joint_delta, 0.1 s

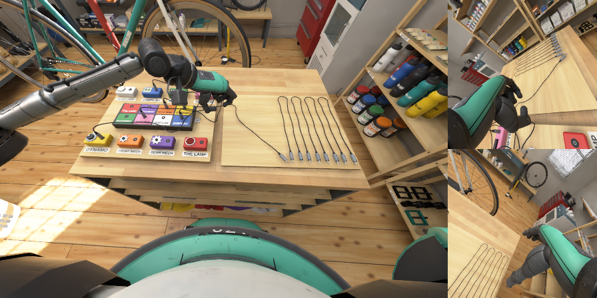R joints 119 52 -76 80 -99 92 -154, 573 -300 431, 0 0 -100, 100 0 0, 96, tips 15 -12 123, 21 106 124, 4 106 125, -13 107 122, -28 104 102. L joints 71 50 -68 115 79 -52 -9, 470 35 136, 11 -12 -99, -38 91 -15, 10, tips 17 -29 106, 18 -64 107, 6 -43 75, -10 -40 66, -21 -39 59. Torso joints 256. Base. Head 3 53. Camera 121 4 473, 51 3 -86, 5 -100 -1

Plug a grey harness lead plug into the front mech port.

R501500500499500500500500 L508426487492461476653500t500500500i500500500m499500501r500500500l500500500
